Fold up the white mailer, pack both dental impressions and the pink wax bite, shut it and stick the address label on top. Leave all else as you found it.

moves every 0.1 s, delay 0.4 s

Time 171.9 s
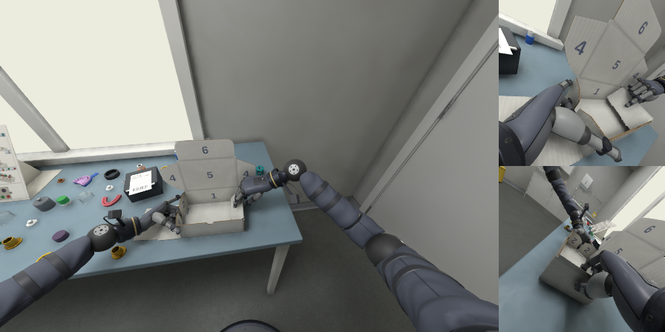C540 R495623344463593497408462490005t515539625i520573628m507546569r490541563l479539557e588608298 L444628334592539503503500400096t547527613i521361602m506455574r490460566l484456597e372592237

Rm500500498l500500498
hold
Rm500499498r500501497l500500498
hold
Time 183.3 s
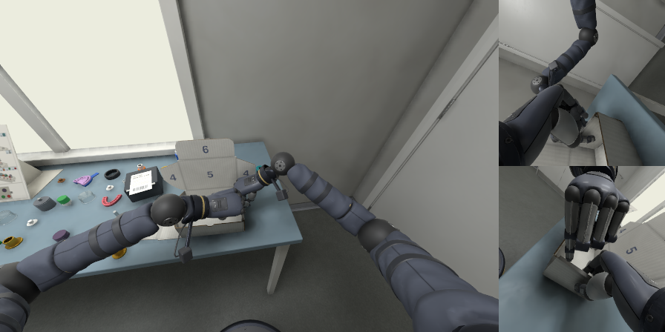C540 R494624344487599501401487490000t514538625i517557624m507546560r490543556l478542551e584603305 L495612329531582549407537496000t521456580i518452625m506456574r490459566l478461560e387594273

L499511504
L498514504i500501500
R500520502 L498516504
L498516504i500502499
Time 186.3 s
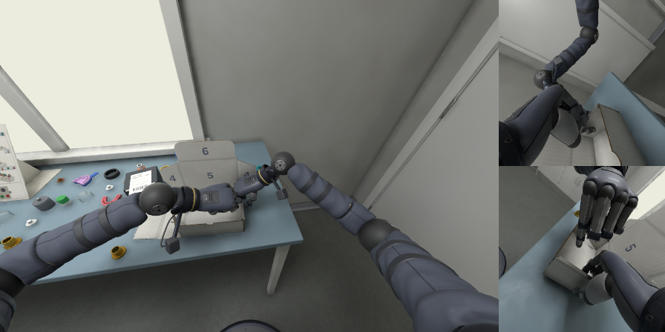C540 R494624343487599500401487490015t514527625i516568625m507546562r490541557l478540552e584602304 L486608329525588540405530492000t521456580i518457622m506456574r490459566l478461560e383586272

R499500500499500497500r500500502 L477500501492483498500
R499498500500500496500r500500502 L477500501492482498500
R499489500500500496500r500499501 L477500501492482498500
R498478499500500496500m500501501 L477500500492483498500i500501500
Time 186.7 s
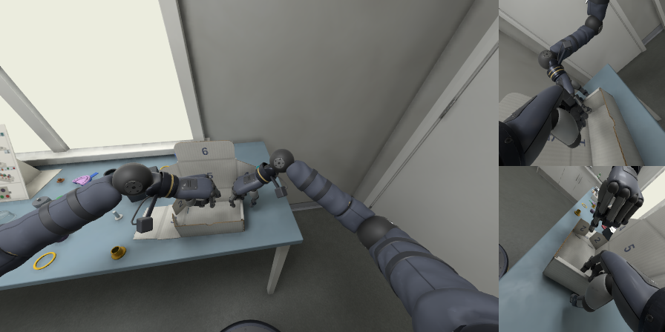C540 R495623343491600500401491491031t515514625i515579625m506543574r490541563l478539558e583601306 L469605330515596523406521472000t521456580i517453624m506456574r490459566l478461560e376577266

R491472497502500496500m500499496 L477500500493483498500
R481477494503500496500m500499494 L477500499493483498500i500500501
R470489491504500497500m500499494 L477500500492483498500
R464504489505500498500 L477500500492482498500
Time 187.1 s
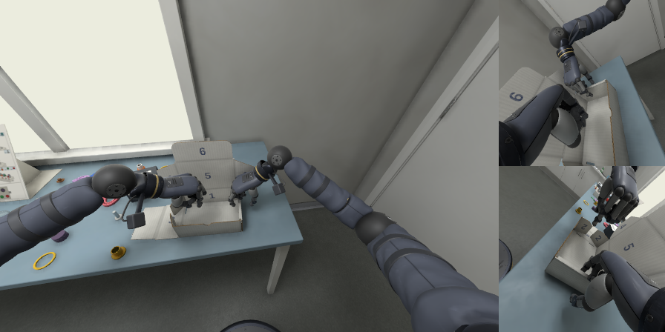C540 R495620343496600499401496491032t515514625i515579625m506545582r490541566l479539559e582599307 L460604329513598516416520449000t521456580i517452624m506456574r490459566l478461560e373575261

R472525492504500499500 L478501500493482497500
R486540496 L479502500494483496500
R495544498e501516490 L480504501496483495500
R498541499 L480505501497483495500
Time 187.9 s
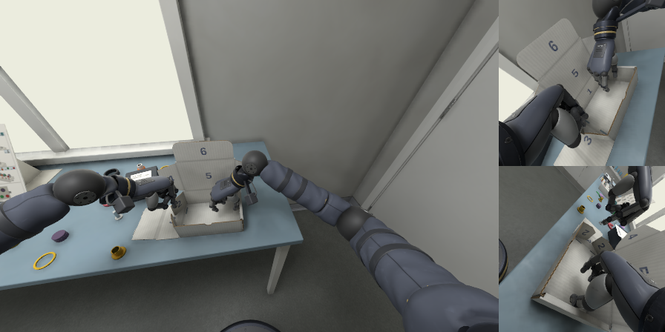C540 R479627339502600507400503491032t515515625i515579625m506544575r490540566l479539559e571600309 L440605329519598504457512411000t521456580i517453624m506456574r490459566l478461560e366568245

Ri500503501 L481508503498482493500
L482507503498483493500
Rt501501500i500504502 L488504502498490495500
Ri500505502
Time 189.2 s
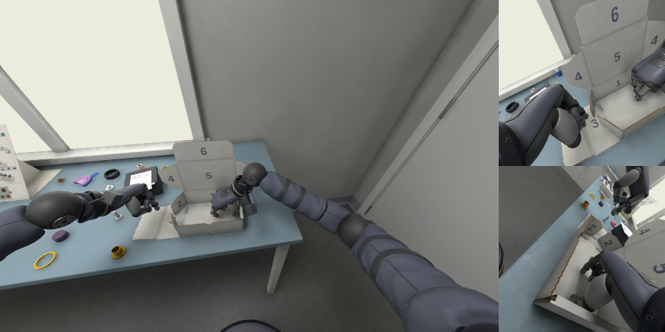C540 R478632339499600508400500491030t515515624i515576625m506544574r490540566l479539559e572603309 L427609330534593511502510401000t521456580i517453624m506456574r490459566l478461560e364564235

Ri500510500
Lt500499502i499496501
Lt500501515i498482504
Ri499510501 Lt497517537i497462504
Lt495545541i498452501l501500500
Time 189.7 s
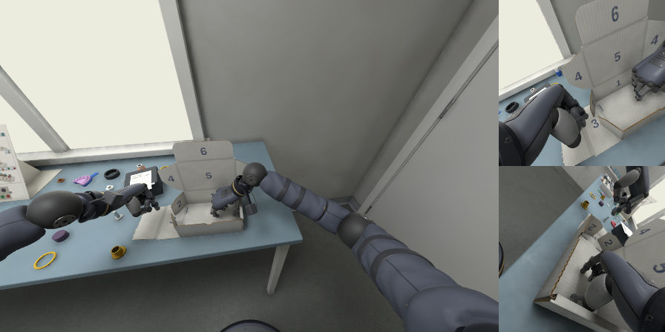C540 R479632340499600508400500491030t515515624i515577625m506544574r490540566l479539559e572602309 L426609330534593511502510401000t521456580i517453624m506456574r490459566l478461560e364564235

Lt495551526i499457496
Ri499511501 Lt497539507
Lt499519498
hold
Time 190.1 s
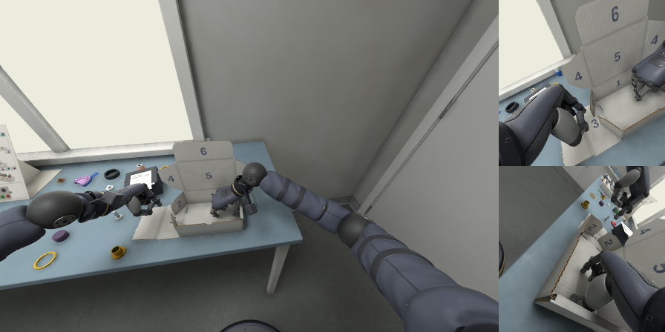C540 R479632340499600508400500490030t515515624i515577625m506544574r490540566l479539559e571602309 L426609330534593511502510401018t518472617i515421629m506456574r490459566l478461560e364564235

Rt501500500i499512500 Li501498499
hold
Rt502499500
Ri500513500 L499503502500499500500t500488501i500506500
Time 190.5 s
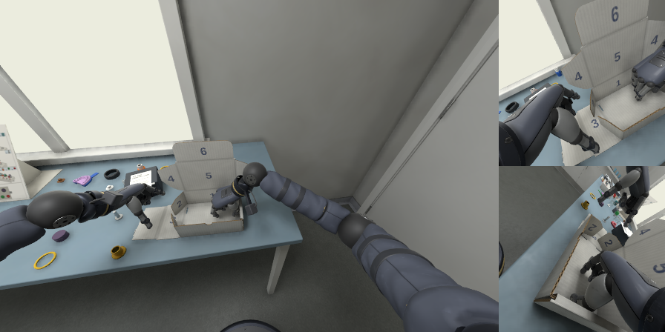C540 R479632340499600508400500490030t515515624i515577625m506544574r490540566l479539559e572602309 L426609330534593511502510401069t515511623i515396624m506456574r490460566l478461560e364564235

L499507503500498499500t500489502i499508501
L498511504500498498500t500486503i500511503m500500498r500500498l501499499
L498512505500498497500t500496500i500503500m500500501r501500500l501499500
Ri499514501 L498512505500498497500t500499499m500500501
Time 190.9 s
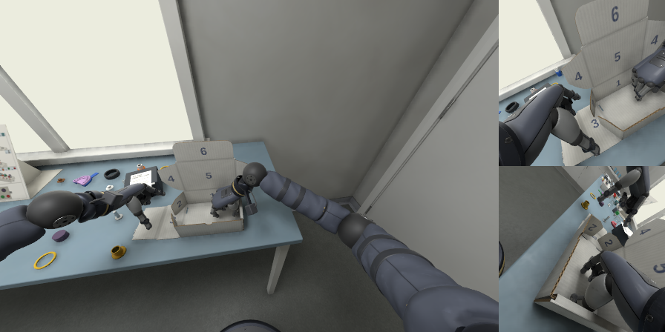C540 R479632339499600508400500490030t515515624i515577625m506544574r490540566l479539559e572602309 L426609330534593511503511401067t515509624i515399625m506456574r490460566l478461560e364564235

L498512505500498498500i500498498m500500501r500500501
L497512505500498498500t500499499i500501499
Rt501498501i499515500 L497511505499498497500t500491501i500508501m500500499r500500499l500500499
L498511505499498497500t500498500i500502500m500500499r500501500l500501500
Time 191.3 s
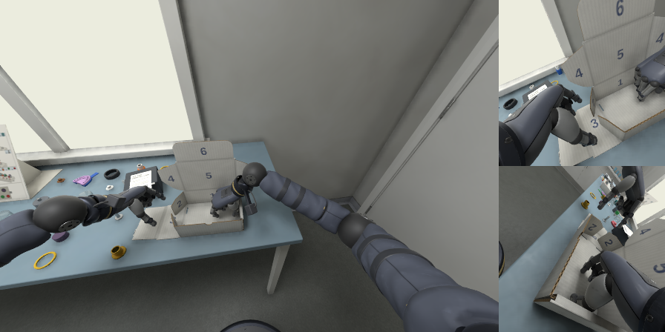C540 R479632340500600508400500491030t515515624i515578625m506544574r490540566l479539559e571602309 L426613331536592512506511401051t515498625i515408627m506456574r490460566l479461559e364565235

L498512505500498498500m499500500
Ri499515500 L498512505500498498500m500500501
Rt500497500 L499512505500498498500
Ri499515500 L505513506500498500500r500499500
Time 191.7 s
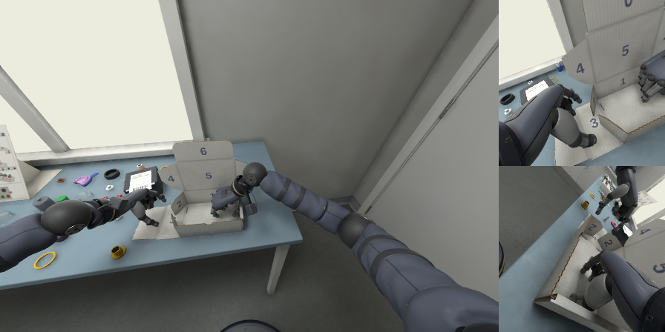C540 R479632340499600508400500490030t516516624i515577626m506544574r490540566l479539559e572602309 L426617332539591513509510401046t515495625i515412626m506456574r490460566l479461559e364566235

Ri499516500 L516514507499498504500e505515517
Rt500496500 L527512508499499506500
L532507508
Ri500516499 L532504506
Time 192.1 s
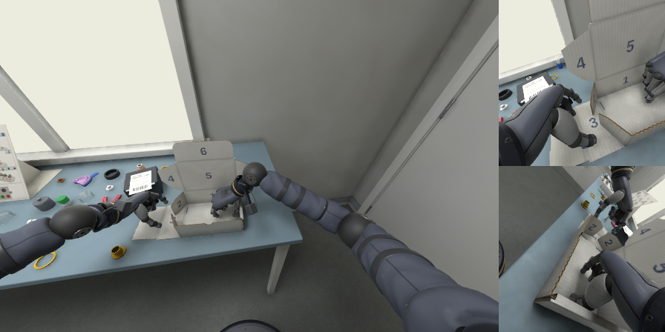C540 R479632340499600508400500491030t516516625i515578626m506544574r490540566l479539559e571602309 L426622334541590515512511401049t515497624i515409625m506456575r490460566l479461560e365569237

Ri500517499 L530502505
L529502505
Rt499496500 L530502505
Rt499502500i500502501 L525501504
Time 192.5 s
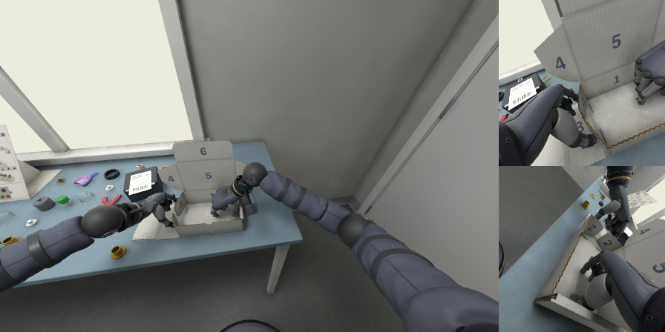C540 R479632339499600508400500491030t516515625i515578626m506544574r490540566l479539559e572602309 L438625336536592514513510401049t514497624i515410625m506456575r490460566l479461560e368578247

Rt500507499i501494500m500500498r500500498l500501498 L513501503t503502500
Rt500512499i501488499m500500497r500500497l501500497 L501495502
Rm500500497r500500497l501500497 L496482501i500499500
Rt500510499m500500497r500500497l501500497 L495470501
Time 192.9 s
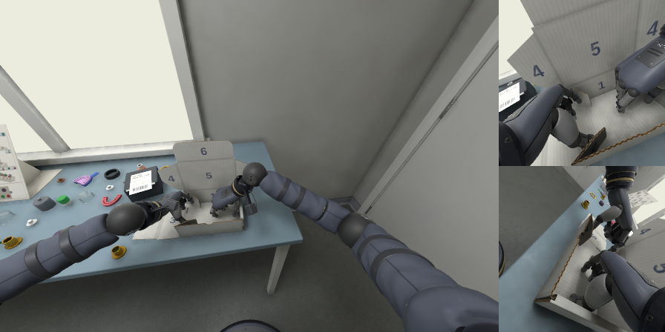C540 R479632340500600508400500491032t516515624i515581625m506544574r490540566l479539559e572602309 L449625337536592514513510401048t514496624i515410625m506456575r490460566l479461560e372584253

Rt501505500i501493500m500500497r500500497 L496465502i500498500
Rt501502500i501494500m500500497r500500497l500500498 L496472502
Rt501500500i501496500m500500497r500501498l500501498 L498486501t500501500i500499500
Rt501498500i501497500l500501499 L499498501t499500500i500501500
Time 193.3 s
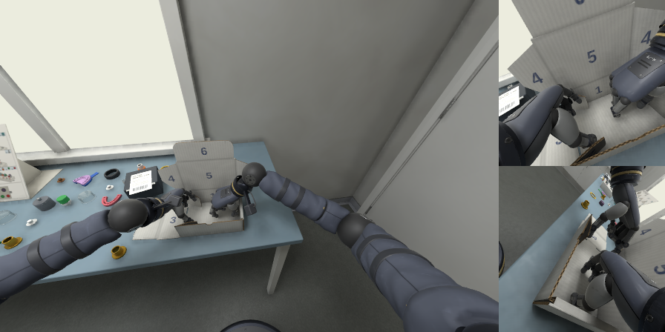C540 R478632339500600508400501491027t515519624i514578625m506544571r490540562l479539556e572602309 L450618338536592515513511401049t516497624i515410625m506456575r490460566l479461560e373583255

Rm500500501r499501501l500501501
Rt501497501i501498501m500500502r499500502l500500502
Rm500500503r500500503l500499503
Ri500499501m500500503r500500503
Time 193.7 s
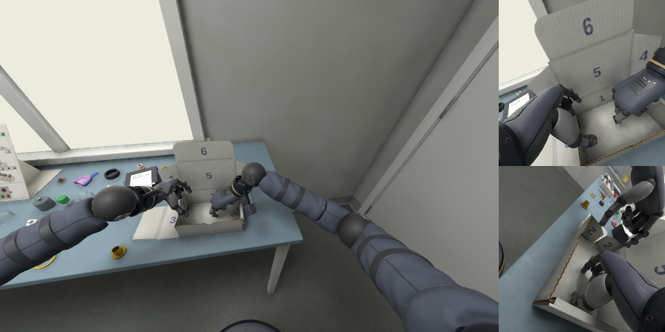C540 R478632339500600508400500491026t515520624i514578625m506544568r491540559l479540554e571602309 L449610337536592514512510401051t516498624i515408625m506456575r490460566l479461560e372580256

Rl500499502
Rt500496500m500500502r500500502 L499501502500501500500t500498499i500502497
L489501501500507502500t500493494i500511484
Rm500500501l501500501 L477500498500514503500t501488486i501512483
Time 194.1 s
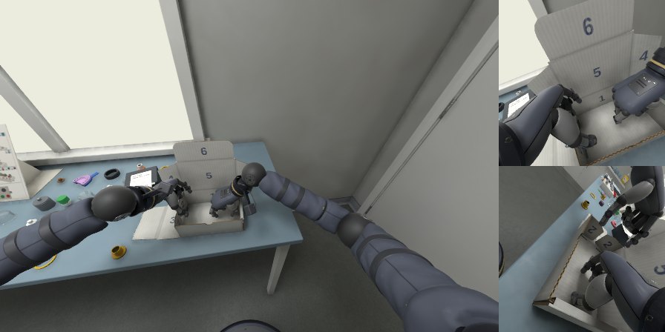C540 R478632339500600508400500491026t515520624i515578625m506544570r490541562l478540556e571602309 L449610337536592514512510401050t515498624i515409625m506456575r490460566l479461560e372580256

Rr500500501 L469499497500517504500t500489484i501510487
Rm500500501 L468499497501518504500t501490488i502510496
L469499497501519504500t501490494i501510499
L470499497501519504500t501491498i502512500
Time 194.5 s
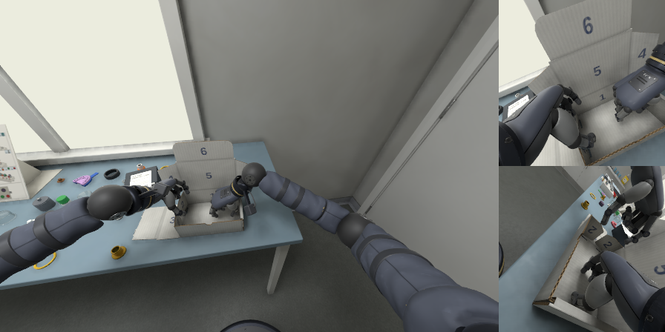C540 R478632339499600508400500490027t514519624i514578625m506544572r490540564l478539558e571602308 L444610336535593511502511401036t516490618i515421612m506456575r490460566l479461560e369576251

L470499498501518504500t501490500i501505500
L471500498501518504500i500505500
L473503498501518504500t500495500
L476506499502518504500t499504499i500503499m500500499l500499500
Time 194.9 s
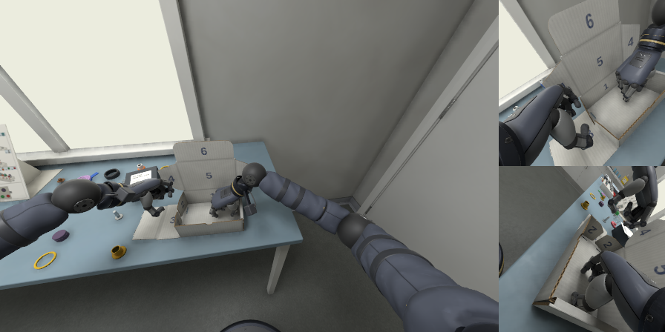C540 R478632339499600508400500490027t514519624i514578625m506544573r490540565l479539558e571603309 L431610334531595503475512404017t517477606i517433608m506456575r490460566l479461560e365568243

L479510501504516504500t500499498i501508497m500500497r500500498l500499498
L482513502505515504500t500498500i500501500m499500500r500501500l500499500
L483515502506515504500i500498501m500500501r500500501l500500501
L483516503506515503500r500500501e501503503
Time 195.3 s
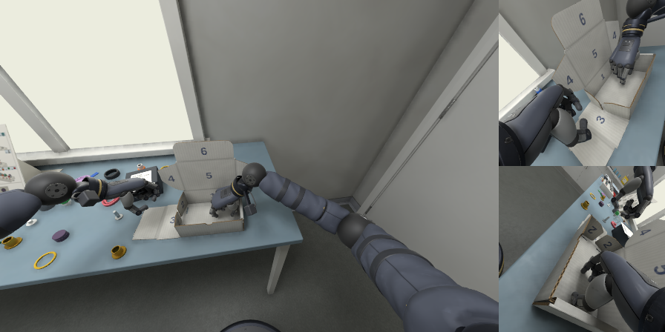C540 R478632339499600508400500490027t514519624i514578625m506544573r490540565l479539558e572603309 L421610332526596499454511412008t517470607i518437608m506456575r490460566l479461560e365566240

L483516503506514503500e501503503
L484516503506514504500e501504503
L484516502506514504500
L484516503505514503500
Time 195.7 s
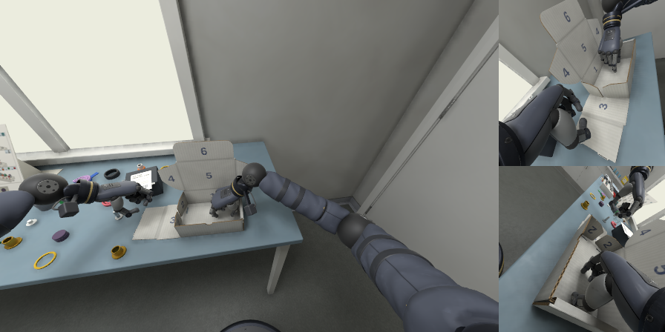C540 R478632339499600508400500490027t514519624i514578625m506544573r490540565l479539558e572603309 L412616332521598502433515428007t517469607i518438608m506457574r490460566l478461560e365568240

L486516503504512503500
L490516502503509502500
L494516502502505501500
L498516502
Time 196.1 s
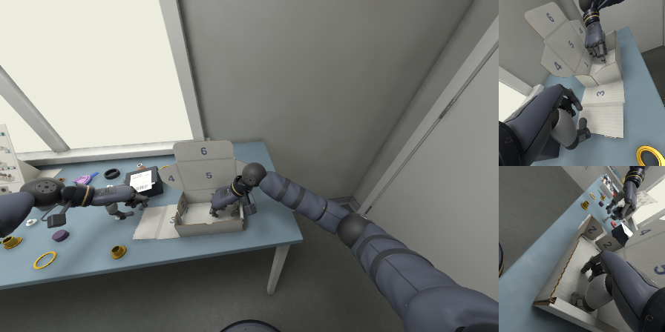C540 R478632339499600508400500491027t514519624i514578625m506544573r490540565l479539558e572602309 L404622333517598506419517444007t517469607i518437608m506456574r490460566l478461560e366570242

L500511502
hold
hold
hold
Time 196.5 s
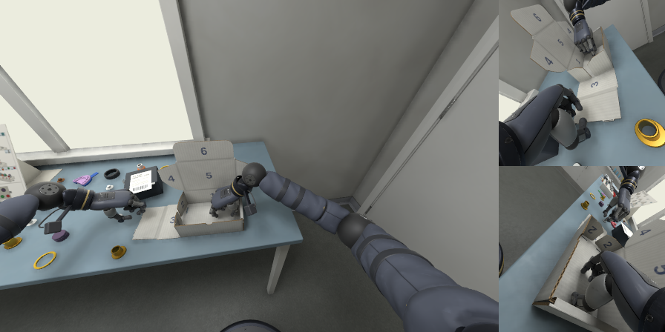C540 R478632339499600508400500490027t514519624i514578625m506544573r490540565l479539558e572602309 L401627333516598508414518452007t517469607i518437608m506456574r490460566l478461560e366572243

hold
L500507502
L500512501
L500515501
L499514502
L500514502
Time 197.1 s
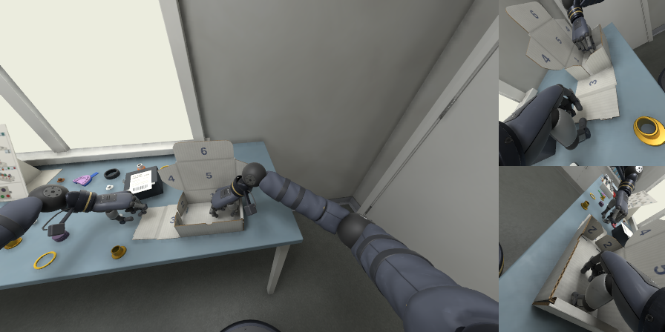C540 R478632339499600508400500491027t514519624i514578625m506544573r490540565l479539558e571602309 L402630333515598509414518452007t517469607i518437608m506456574r490460566l478461560e367573244

L501513501
L504508502
L508503503
L511503503
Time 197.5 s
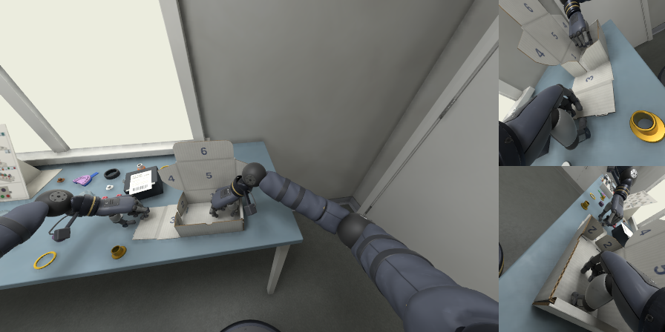C540 R478632339499600508400500490027t514519624i514578625m506544573r490540565l479539558e572602309 L401635333515598508414518452007t517469607i518437608m506456574r490460566l478461560e367575244

L511501503
L511491503499500502500t501499500
L512481503498500503500
L515474503497502504500t503497498
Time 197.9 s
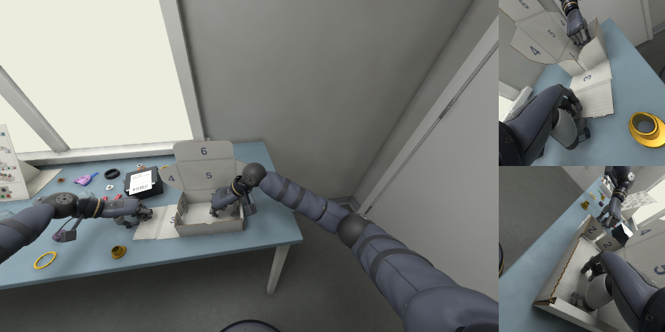C540 R478632339499600508400500491027t514519624i514578625m506544573r490540565l479539558e572603309 L403637333515598508414517452007t517469606i518437608m506456574r490460566l478461560e368576245

L519474503497504504500t503496497
L524478504498507502500
L527482504500509499500t504495497
L531488504501511495500t504494497e504502512
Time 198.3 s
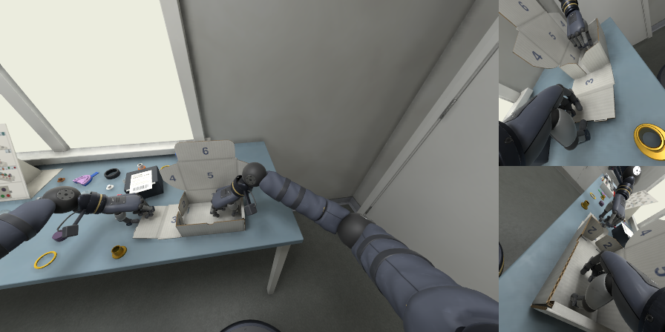C540 R479632339499600508400500491028t514516624i514575625m506544573r490540565l479539558e572602309 L406632333511599507414513452010t516472609i518437608m506456574r490460566l478461560e368575245

L532494504502511491500t503494498
L531500504503511489500t502496500
L528504504503510489500t501499502
L518504504501507496500
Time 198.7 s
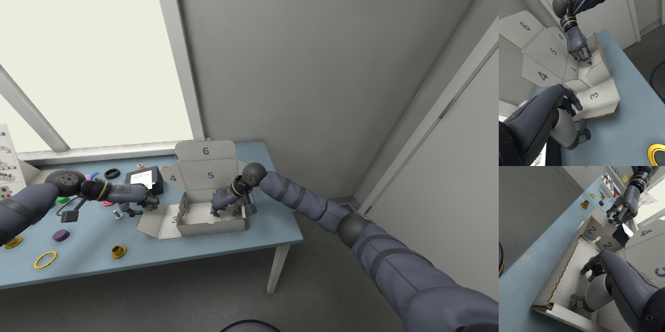C540 R479632340500600508400500491028t514516624i514574625m506544573r490540565l479539558e572602309 L416621335512599505408513463007t518469604i518437608m506456574r490460566l478461560e368574251

L507503503499503504500t500501502
L498505502497501510500
L493508501497501513500t499502501
L491510501497500514500t499502501
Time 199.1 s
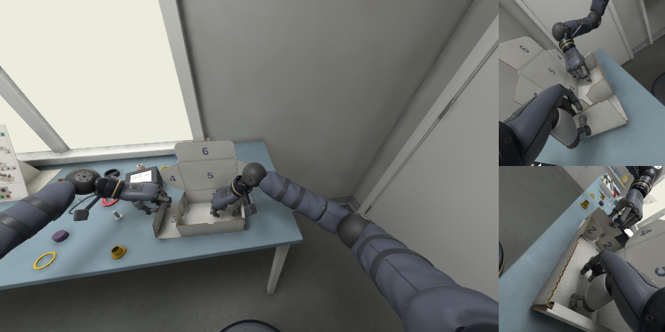C540 R478632339500600508400500491028t514516624i514575625m506544573r490540565l479539558e572602309 L427621335525597507406525476004t519466605i518437608m506456574r490460566l478461560e370577254

L491510501497500513500t498501501
L494507502498500508500
Lt499500500
hold
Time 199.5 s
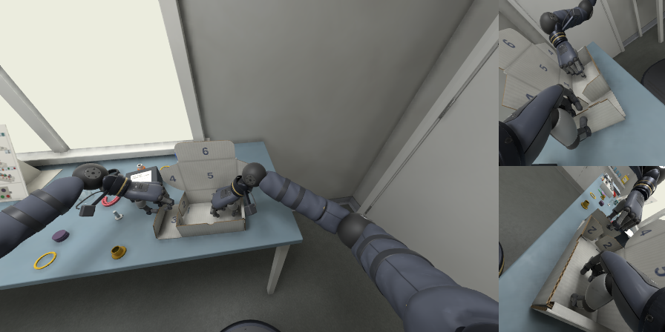C540 R478632339500600508400500491028t514516624i514575625m506544573r490540565l479539558e571602309 L425623335510599503403510477006t519468606i518437608m506456574r490460566l478461560e371577258

L500503501499500500500
hold
Li500504500
Li500505500
Li500505500
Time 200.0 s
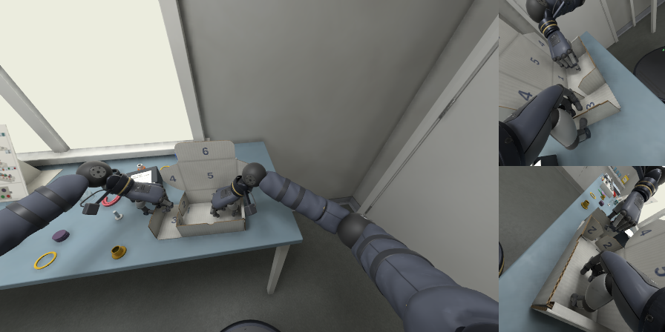C540 R478632340500600508400500491028t514516624i514575625m506544573r490540565l479539558e571602309 L423624335500600501403500477007t517469607i518437608m506456574r490460565l478461560e372576259

Li501505500
Li501505500
Li501505499
Lt500498499i500501499
Lt501493497i501504497m500500498r500500499l501500498
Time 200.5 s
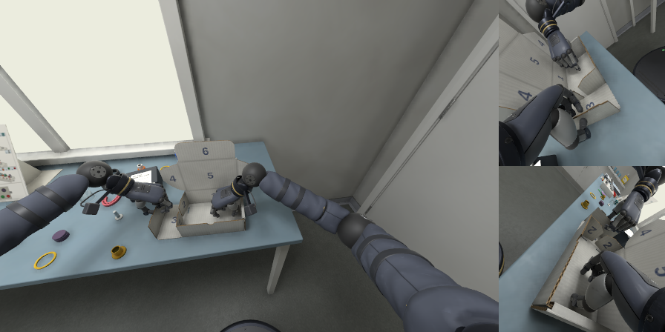C540 R478632339500600508400500491028t514516624i514575625m506544573r490540565l479539558e571602309 L423624335500600500403500477005t517469607i518442608m506457574r490460565l478461560e372576259

Lt501487494i501508494m500500497r500500497l501500497
Lt502484491i502512492m500500497r500500497
Li502508495m500500497r500500497l501500497
Lt502484491i502509495m500500497r500500497
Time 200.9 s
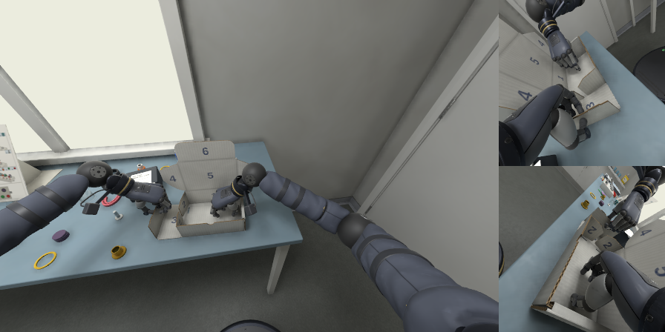C540 R478632339500600508400500491028t514516624i514575625m506544573r490540565l479539558e571602309 L423624335500600500403500477002t517468607i519447607m506456574r490460565l478461560e372576259

Ll501500498
L501502502m500500497r500500497l500500498
Lm500500497l500500498
Lm500500497r500499498l500500498
